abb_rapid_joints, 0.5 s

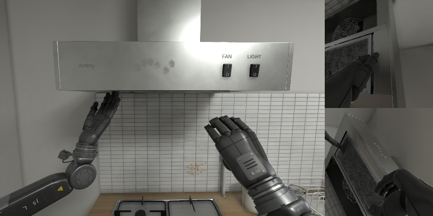R joints 77 56 -60 138 -25 -54 57, 447 -133 707, 99 4 14, -14 48 86, 25, tips 15 27 124, 21 67 125, 4 67 125, -12 67 121, -28 69 109. L joints 87 44 -76 90 -87 -62 -19, 523 235 799, -29 16 94, -83 45 -33, 29, tips 56 -104 74, 27 -143 97, 4 -153 102, -18 -145 97, -40 -123 85. Torso joints 372. Base. Head 0 5. Camera 86 0 809, 100 0 -9, 0 -100 0
T_ROB_R: MoveAbsJ [77.5,55.9,-59.7,138.1,-25.3,-53.5,57.0], vmax, fine, tool0;
T_ROB_R: g_MoveTo 25.1;
T_ROB_R: Set_thumb [15.2,26.8,124.4];
T_ROB_R: Set_index [21.0,66.8,125.1];
T_ROB_R: Set_middle [4.3,67.0,125.4];
T_ROB_R: Set_ring [-12.1,67.5,121.2];
T_ROB_R: Set_little [-27.6,69.0,108.9];
T_ROB_L: MoveAbsJ [86.8,43.5,-76.2,89.6,-86.7,-61.9,-19.1], vmax, fine, tool0;
T_ROB_L: g_MoveTo 29.3;
T_ROB_L: Set_thumb [55.5,-104.1,74.2];
T_ROB_L: Set_index [26.5,-143.3,97.0];
T_ROB_L: Set_middle [4.0,-153.5,101.7];
T_ROB_L: Set_ring [-17.8,-144.6,97.2];
T_ROB_L: Set_little [-39.7,-123.1,85.2];
Set_torso [372.0];
Set_base [0.0,0.0,0.0];
Set_head [0.0,5.1];

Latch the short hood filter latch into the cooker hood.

T_ROB_R: g_MoveTo 25.3;
T_ROB_R: Set_thumb [15.9,26.3,124.3];
T_ROB_R: Set_index [21.0,67.2,125.2];
T_ROB_R: Set_middle [4.4,66.9,125.7];
T_ROB_R: Set_little [-27.8,69.0,108.7];
T_ROB_L: MoveAbsJ [86.8,43.9,-76.1,89.5,-86.9,-61.9,-18.5], vmax, fine, tool0;
T_ROB_L: g_MoveTo 29.5;
T_ROB_L: Set_thumb [55.6,-103.4,74.8];
T_ROB_L: Set_index [26.6,-143.0,97.5];
T_ROB_L: Set_middle [4.6,-153.1,101.3];
T_ROB_L: Set_ring [-17.5,-144.7,98.2];
T_ROB_L: Set_little [-40.1,-123.0,84.6];
Set_base [0.1,0.0,0.0];
